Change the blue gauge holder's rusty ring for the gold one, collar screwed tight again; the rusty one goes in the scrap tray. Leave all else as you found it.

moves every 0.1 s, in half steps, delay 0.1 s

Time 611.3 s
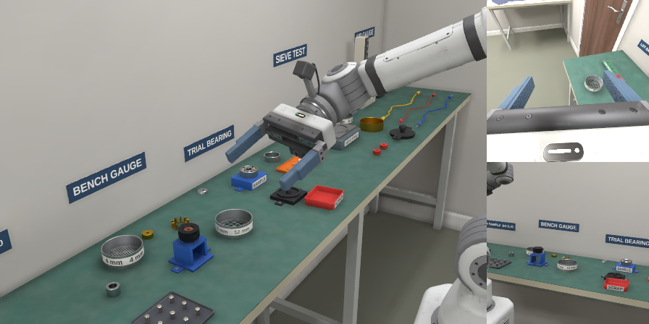C522 R501574424430540441433491574110e620520419

hold
R495508511500500496500
R485520528499500490494
R468536553498502480500
R457554576497504470495
R449566591497508457500
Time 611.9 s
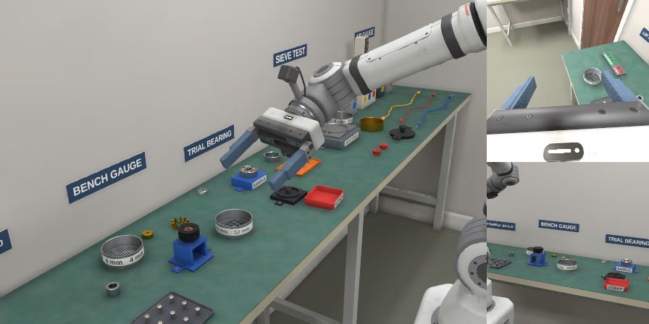C522 R497579432434546441433498574100e613518422

R446572601498512445495
R446574605503518440500
R448574607507524436496
R448574607511532437500
R448574607515538437495
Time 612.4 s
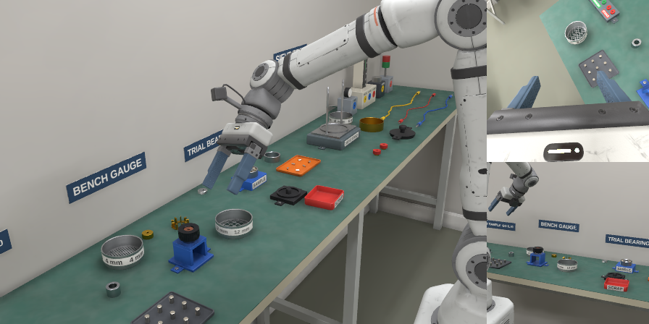C522 R483598459457575450452528583090e585519439

R448572607521542442500
R447570609526544447500
R447570611530546453500
R447570611531546459500
R450570603530542467500
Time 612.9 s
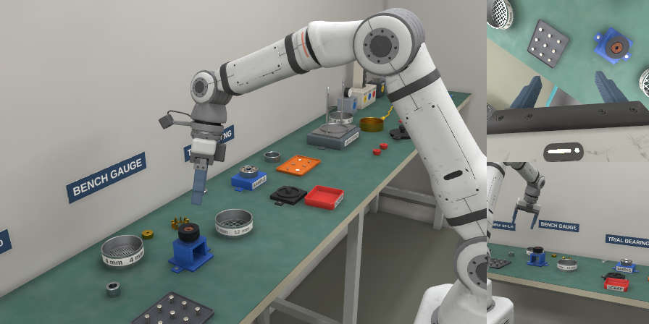C522 R470617488486597479502521598085e558531454

R453570591527536477500
R464564564522526484500
R480552538515516492500
R492532515508508497500
R498512504
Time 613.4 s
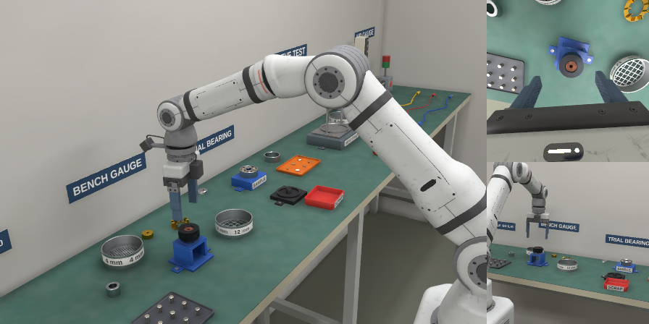C522 R461634506500600499528501596085e540547463

hold
hold
hold
hold
R504522502
R506548505500502500485
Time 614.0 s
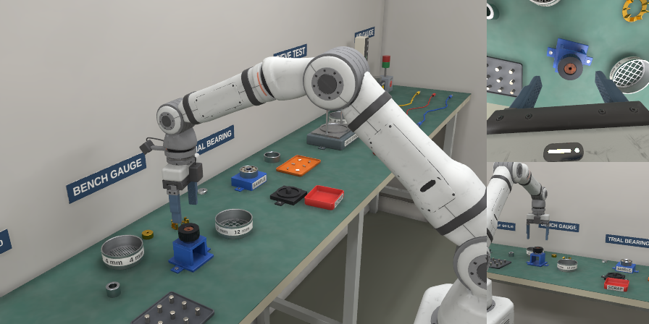C522 R461634506500600500529500596085e539547463

R503564506
R502562504500502498481
R502546500
R502530498502500500500
R500512500
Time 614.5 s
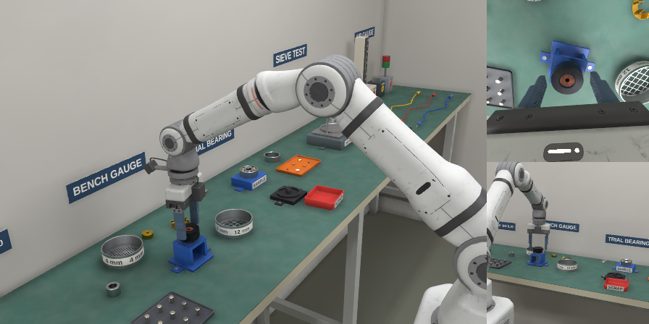C522 R462648507501600500530500595066e536552465

R500504500
hold
R500498500500500500474
R500498500
hold
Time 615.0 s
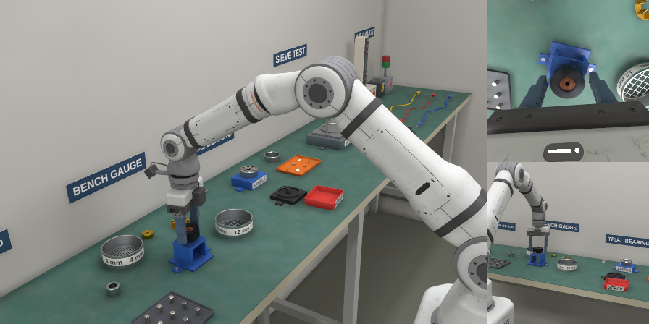C522 R462650507500600501530499595066e536552465

hold
hold
hold
hold
hold
R500500500500450500500
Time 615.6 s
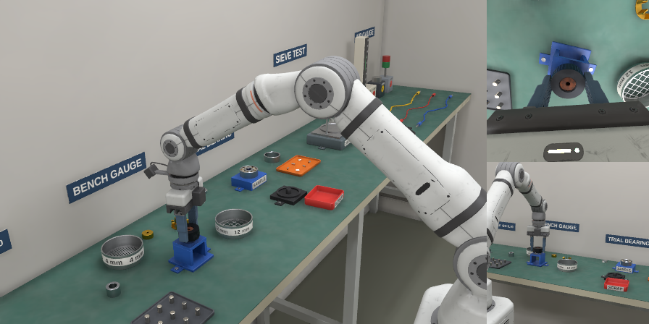C522 R462650507500600500530500595049e536552465

R500500500500400500500
R500500500500374500500
R500500500498374500500
R500498500498374500500
R500498500498374500500
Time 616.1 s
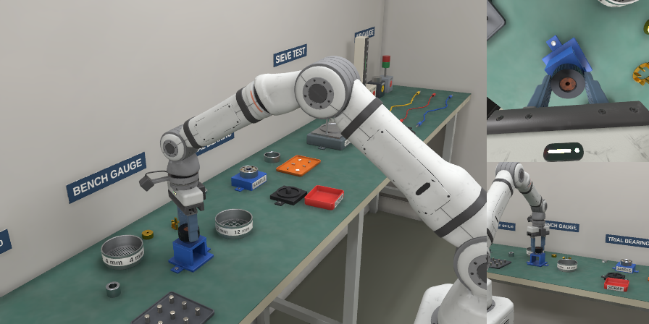C522 R462650507500600501444500583049e535552465

R500496500498376500500
R500496500498376500500
R500496500498374500500
R500494502498374500500
R500494502500376500500
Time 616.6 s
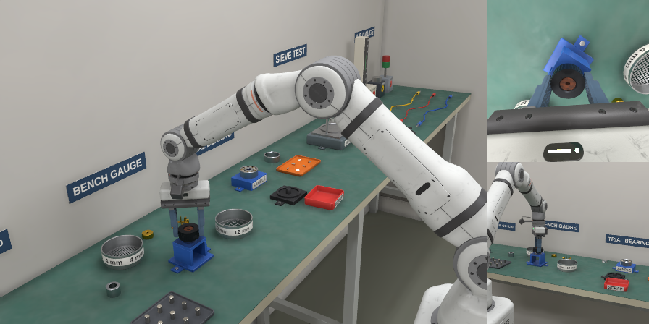C522 R462650507500600500400500496049e536552465

R500494502500376500500
R500494502500374502500
R500494502500374502500
R500494502500376502500
R500494502500376502500
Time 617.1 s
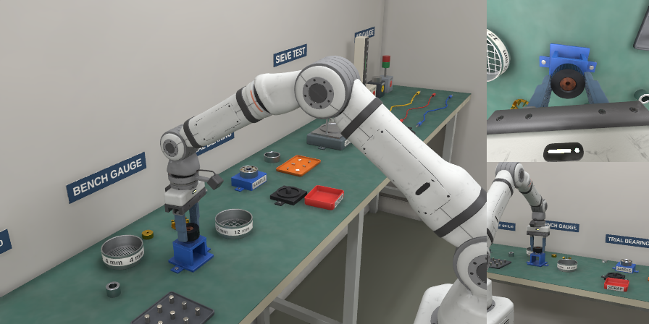C522 R462650507501600501471501404049e536552465

R500494502498374502500
R500494500498374502500
R500494500498376500500
R500494500498376500500
R500494500498374500500
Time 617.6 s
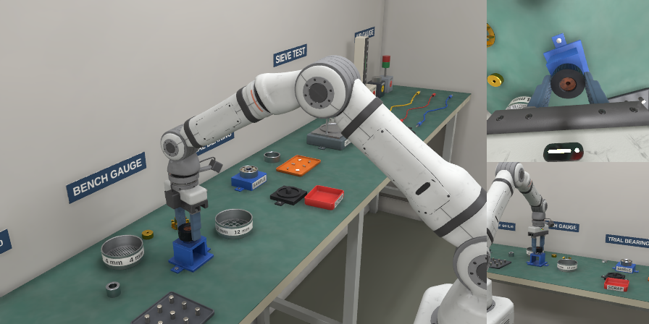C522 R462650507500600501565500424049e536552465

R500494500500374500500
R500494500500376500500
R500494500500376500500
R500492500500374500500
R500494500498382500500
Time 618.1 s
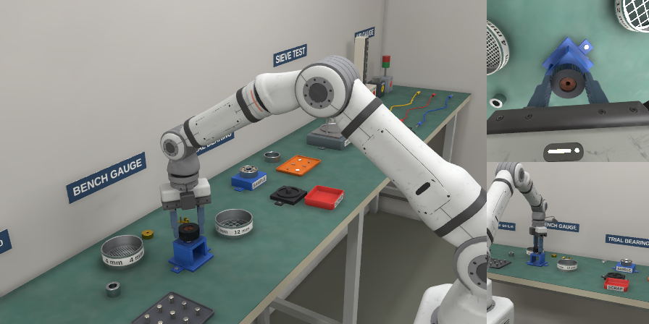C522 R462649507500600501597500526049e536552465

R500494500498424500500
hold
hold
R500494500500500502500
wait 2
R500494500500500500510
hold
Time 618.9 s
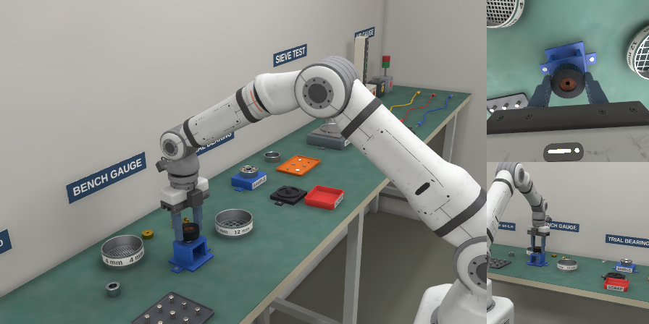C522 R462649507501600500568499574049e536552465

hold
hold
R502500500500508500500
R502502500500548500500
R502502500500590500500
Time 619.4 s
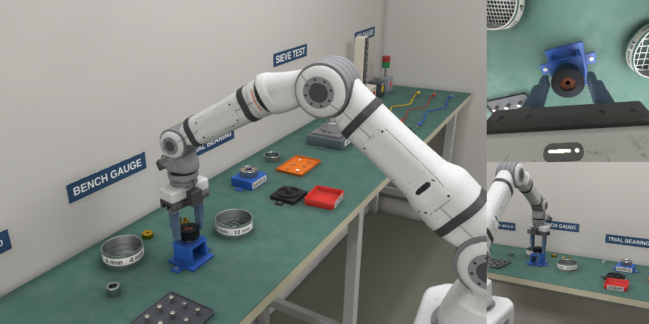C522 R461649507500600500572500570059e536552465

R500502498500612500500
R500502500500616500500
R500502500500618500500
R500502500500618500500
R500502498500618498500
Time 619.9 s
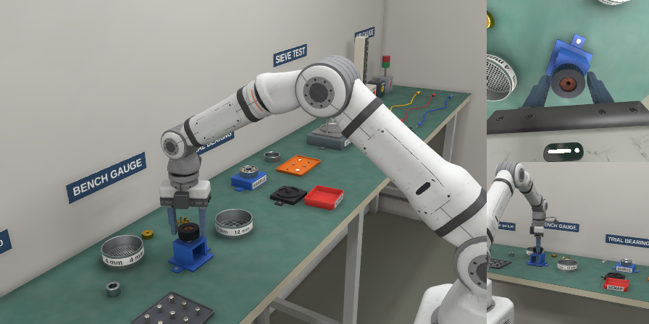C522 R462649507500600500597500477059e536552465

R500500498500618498500
R500500500500618500500
R500500500500616500500
R502500500500616500500
R502500500500618498500
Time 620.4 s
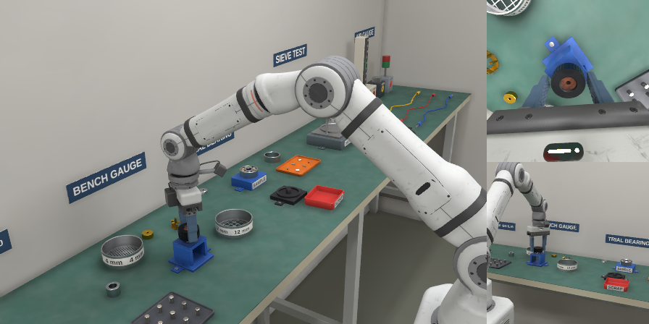C522 R461649507500600500538500407059e536552465

R500498500500618500500
R500498500500618500500
R500498500500618500500
R500500500500618498500
R500500500500618500500
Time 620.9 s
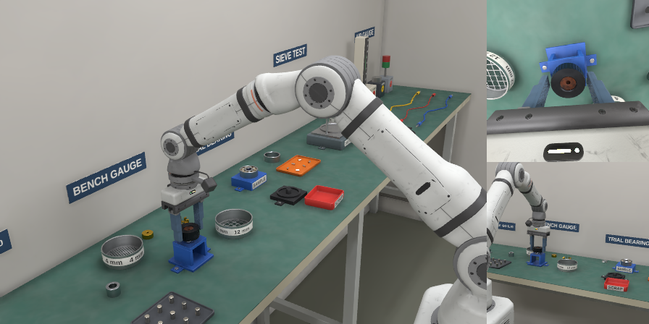C522 R462649507500600500437500422059e536552465

R500500500500616500500
R502498500500616500500
R500500500500618500500
R500500500500618500500
R500500500500610500481
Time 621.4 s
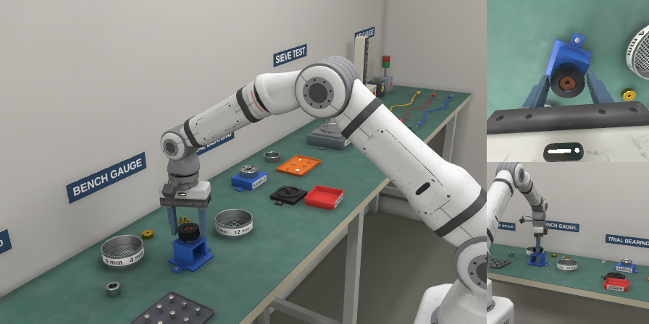C522 R462650507500600500404500526059e536552465

R500500500500570500500
R500498500500528500500
hold
R500498500
hold
R500498500500492500500
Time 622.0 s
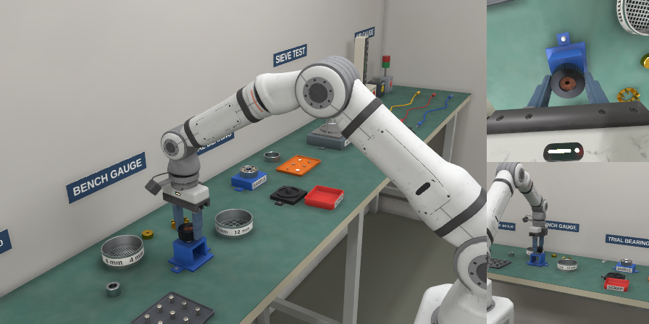C522 R462650507500600500423500564050e536552465

R500498500500452500500
R500496500500410500500
R500496500500388500500
R500494500500382502500
R500494500500382502500
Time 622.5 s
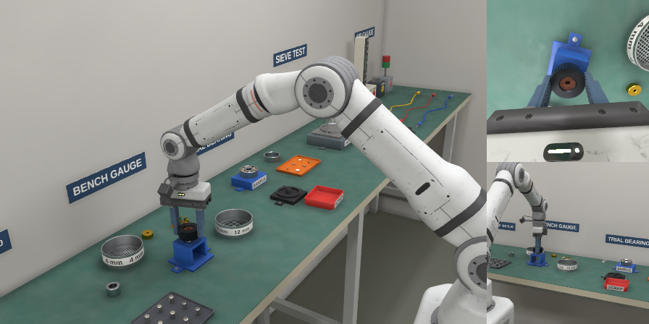C522 R462650507500600500401500516050e536552465

R500494500500382502500
R500492500500382502500
R500492500498382502500
R500492500498382502500
R500492500498382502500
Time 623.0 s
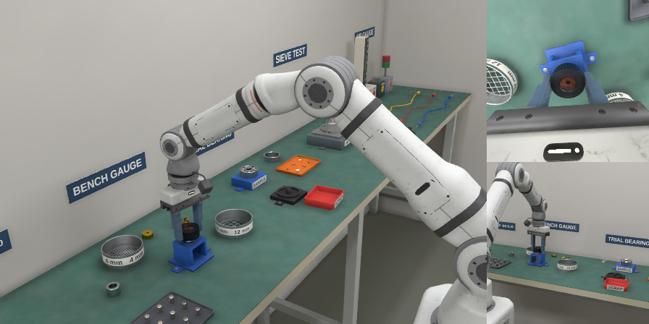C522 R462650507501600501438501421050e536552465

R502492500498382502500
R502492500498384502500
R502492500498384502500
R502492500498382500500
R502492502498382500500
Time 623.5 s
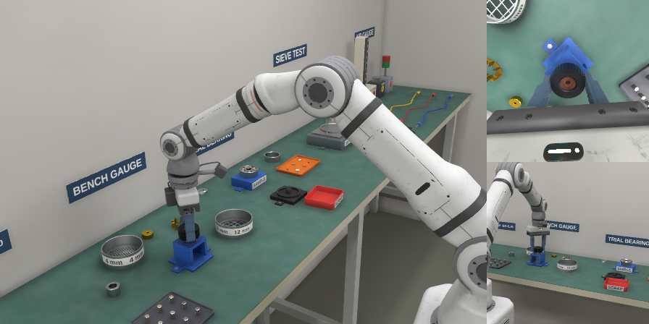C522 R461649507500600501528501404050e536552465

R502492502498382500500
R502492502498382500500
R500492502500382500500
R500492502500382500500
R500492502500382500500
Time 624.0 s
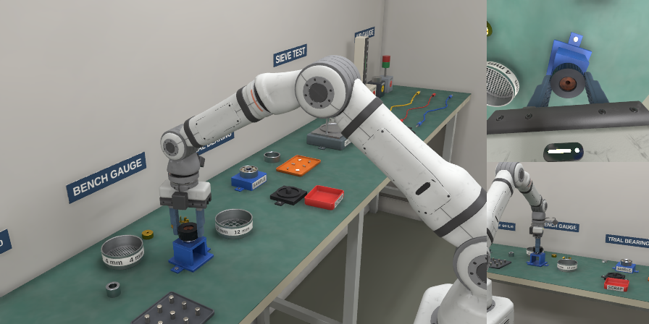C522 R462649507500600500599500488050e536552465

R500492502500382500500
R500492502500390500500
R500492502500430500500
R500492502500472500500
hold
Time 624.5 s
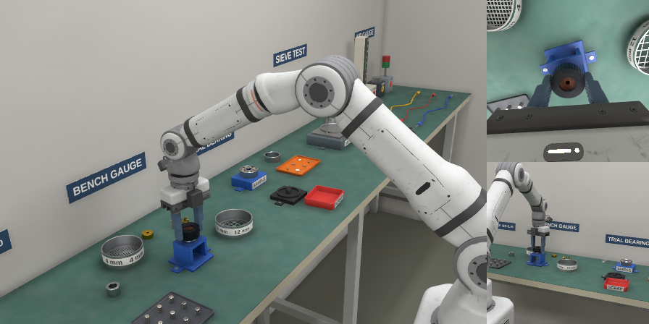C522 R462649507500600500569499572050e536552465

hold
R500492502500502500510
hold
hold
hold
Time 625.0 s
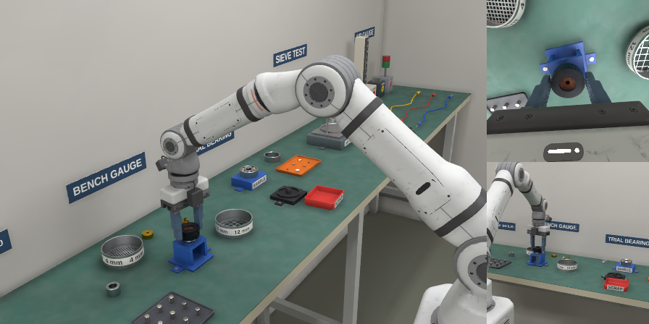C522 R462648507500600501568500574058e536551465

R500502498500508500500
R500502498500546500500
R500502500500590500500
R500502500500614500500
R500502500500618500500
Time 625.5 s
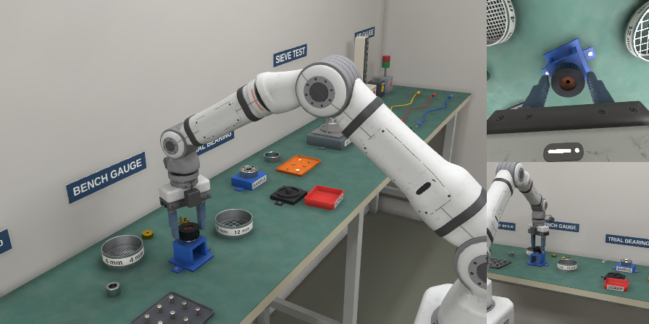C522 R462648507500600500582500557060e536551465

R500502500500618500500
R500502500500616500500
R502500500500616500500
R502500498500618498500
R500500500500618498500
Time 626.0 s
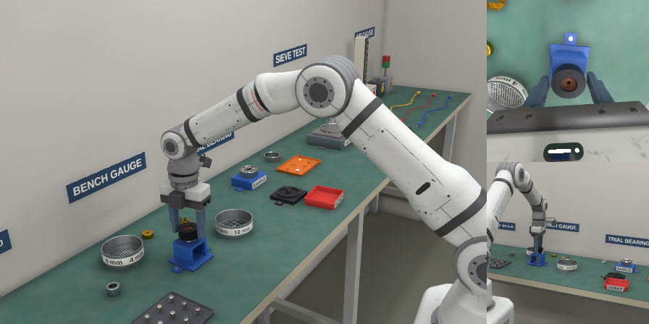C522 R462649507500600500585500448060e536551465

R500500500500618500500
R500500500500618500500
R500498500500618500500
R500500500500618500500
R500500500500616500500
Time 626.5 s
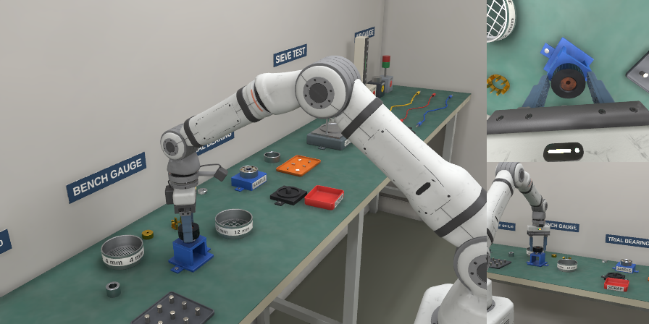C522 R462649507500600500496500400060e536552465

R502498500500616500500
R500498500500618500500
R500500500500618500500
R500500500500618500500
R500500500500618500500
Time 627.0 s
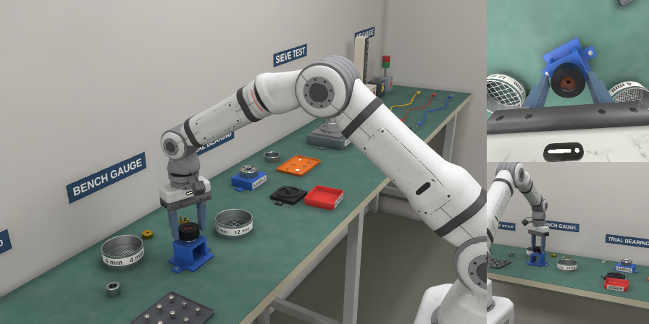C522 R462649507500600500416500445060e536552465

R500498500500618500500
R500498498500618500500
R500500498500610500481
R500500500500570500500
hold
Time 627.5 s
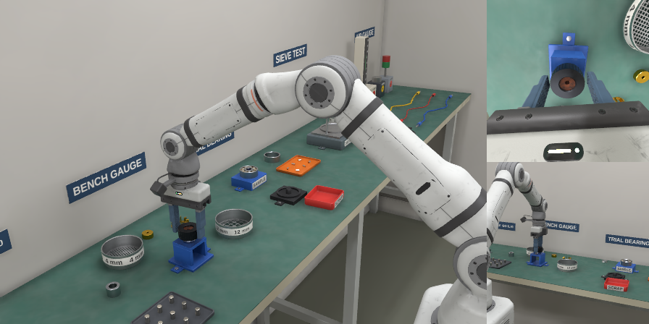C522 R462649507500600500416500554060e536552465

R502500500500504500500
hold
hold
R500500500500492500500
R500498500500452500500
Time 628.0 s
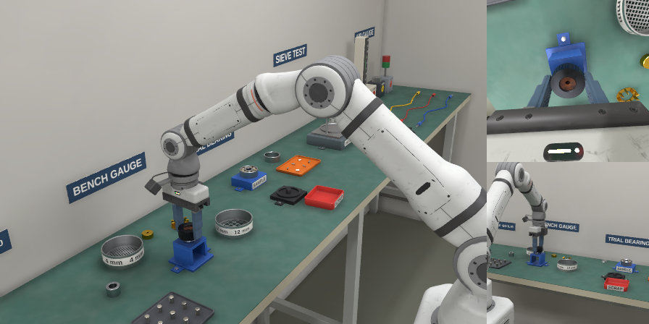C522 R462649507500600500423500564050e536552465

R500498500500410500500
R500496500500388500500
R500496500500384500500
R500496500500382500500
R500494500500382500500
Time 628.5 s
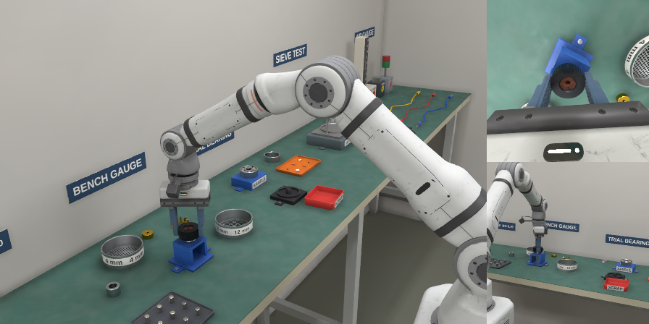C522 R462649507500600500400500495050e536552465

R500494500498382502500
R500494500498382502500
R500494500500382502500
R500494500500382502500
R500494500498382502500
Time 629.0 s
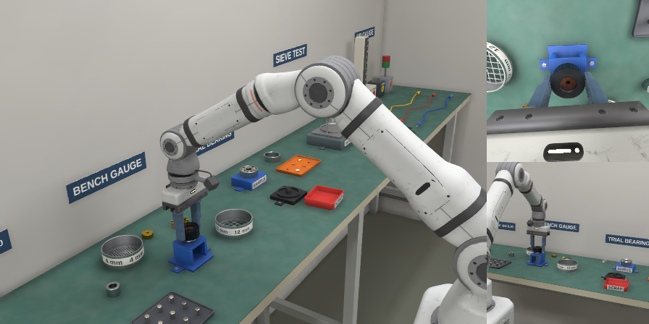C522 R462649507501600501456501410050e536552465

R500494500498382502500
R500494500498382500500
R500494500498382500500
R500494500498384500500
R500494500498384500500
